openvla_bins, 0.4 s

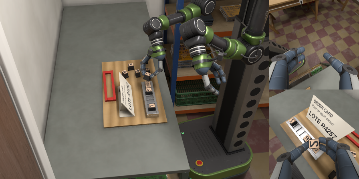R 68 -77 1548, -35 91 21, -85 -41 33, 22, tips 0 -20 144, 12 20 146, -12 19 147. L 317 -14 1184, 59 72 35, -42 65 -63, 50, tips 0 34 145, 12 -33 147, -12 -32 147. Base. Camera 1116, -2 -74 -68

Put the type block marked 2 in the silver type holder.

133 151 106 124 82 91 14 128 128 128 128 128 128 128 128 128 128 128 128 128 128 128 101 128 128 128 128 128 128 128 128 128 128 128 128
